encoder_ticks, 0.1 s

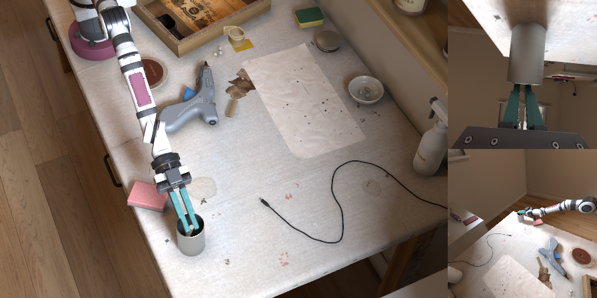R joints 1 77 49 4 -18 4, 772 -12 108, 94 -1 -35, 1 100 0, 10. Camera 1510 -259 1460, -54 24 -81, 41 91 0
2058,2919,2608,2099,1844,2097,10

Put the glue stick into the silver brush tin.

2058,2926,2601,2100,1843,2096,0
